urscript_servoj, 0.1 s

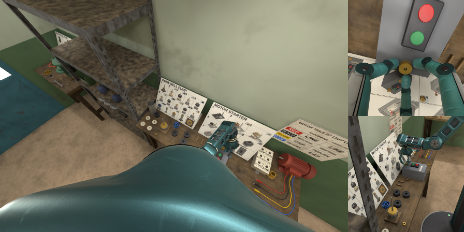R joints 35 24 63 -39 -90 -86, 390 -295 101, 0 2 -100, 60 80 2, 31, tips 0 -24 153, 20 12 152, -21 12 153. Torso joints 827. Base. Camera 97 11 926, 51 9 -85, 17 -99 0
servoj([0.6037, 0.4134, 1.0988, -0.6812, -1.5624, -1.5058])
rq_move(201)
set_thumb([0.000, -0.024, 0.153])
set_index([0.020, 0.012, 0.152])
set_middle([-0.021, 0.012, 0.153])
set_torso([0.827])
set_base([0.000, 0.000, 0.0000])

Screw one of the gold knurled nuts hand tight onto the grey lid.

servoj([0.6207, 0.2869, 1.2967, -0.6231, -1.2802, -1.9671])
rq_move(202)
set_index([0.021, 0.012, 0.153])
set_base([0.000, 0.000, -0.0003])
